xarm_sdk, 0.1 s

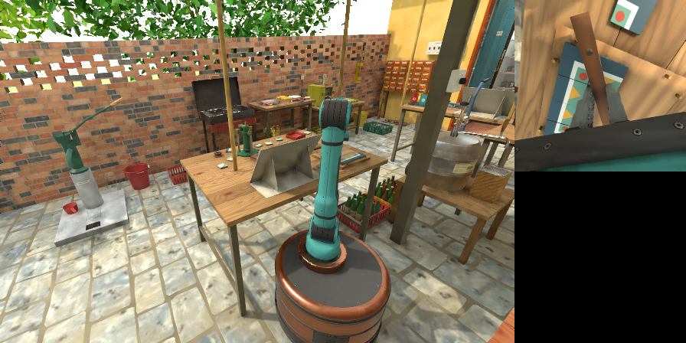R 351 -427 96, 0 1 -100, 85 53 1, 19. Base. Camera -573 795 697, 75 -48 -45, -55 -83 -5
arm.set_servo_cartesian([350.8, -426.8, 95.6, 179.5, -0.4, 121.9])
arm.set_gripper_position(145)
base.move(0.0, 0.0, 0.0)

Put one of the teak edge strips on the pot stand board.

arm.set_servo_cartesian([289.5, -464.9, 74.3, 180.3, -0.2, 98.0])
arm.set_gripper_position(78)
